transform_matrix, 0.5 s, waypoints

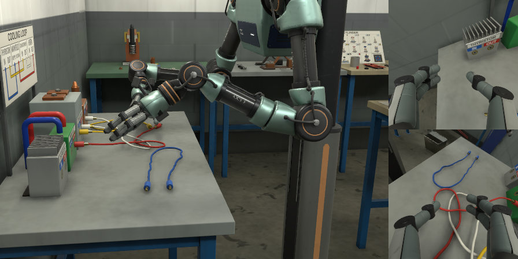R 429 -193 88, -13 78 -61, 84 41 35, 49, tips 0 -34 146, 12 33 147, -12 32 147. L 523 297 179, 81 10 -57, -15 -92 -37, 49, tips 0 34 145, 12 -33 146, -12 -32 146. Base. Camera 477 1357 487, -13 -95 -27, -99 14 1
right matrix: -0.526 0.840 -0.133 0.429 0.462 0.413 0.785 -0.193 0.714 0.352 -0.606 0.088; gripper: 0.049; thumb: 0.000 -0.034 0.146; index: 0.012 0.033 0.147; middle: -0.012 0.032 0.147
left matrix: 0.562 -0.147 0.814 0.523 -0.388 -0.916 0.102 0.297 0.730 -0.373 -0.572 0.179; gripper: 0.049; thumb: 0.000 0.034 0.145; index: 0.012 -0.033 0.146; middle: -0.012 -0.032 0.146
base: 0.000 0.000 0.000

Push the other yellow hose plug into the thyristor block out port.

right matrix: -0.526 0.840 -0.133 0.429 0.461 0.413 0.785 -0.194 0.714 0.352 -0.605 0.087; index: 0.012 0.032 0.147
left matrix: 0.563 -0.147 0.814 0.523 -0.388 -0.916 0.103 0.296 0.730 -0.374 -0.572 0.179
base: 0.000 -0.143 0.000
